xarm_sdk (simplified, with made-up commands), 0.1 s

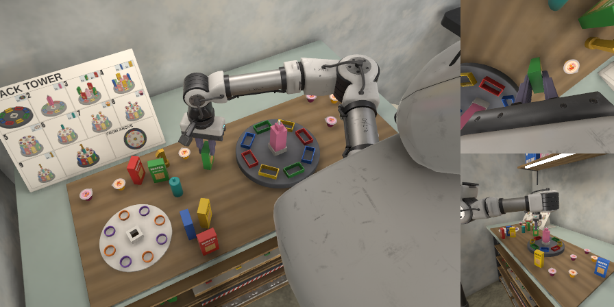R 707 130 76, 0 0 -100, 60 80 0, 21. Base. Camera 82 297 862, 58 -22 -78, -42 -91 -6
arm.set_servo_cartesian([706.6, 129.8, 75.5, 179.9, -0.1, 142.8])
arm.set_gripper_position(166)
base.move(0.0, 0.0, 0.0)

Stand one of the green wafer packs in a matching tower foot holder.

arm.set_servo_cartesian([707.1, 129.6, 79.1, 179.9, 0.0, 142.8])
arm.set_gripper_position(140)
